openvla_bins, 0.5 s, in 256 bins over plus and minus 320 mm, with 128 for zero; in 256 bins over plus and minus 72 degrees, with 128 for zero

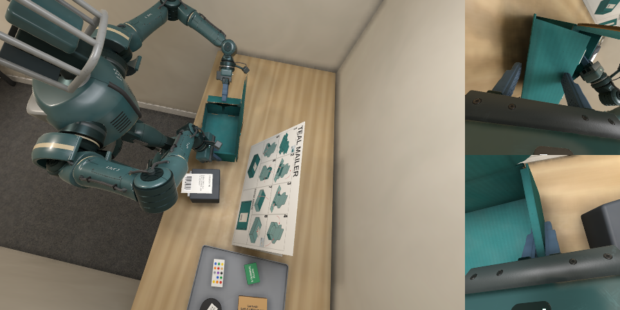R -59 9 915, 46 40 79, -10 91 -40, 9. L -36 -259 985, -11 95 29, -3 29 -96, 70. Base. Camera 1655, 4 -40 -92

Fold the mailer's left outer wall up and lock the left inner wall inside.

128 128 128 128 128 128 15 126 143 119 148 139 121 148 128 128 128
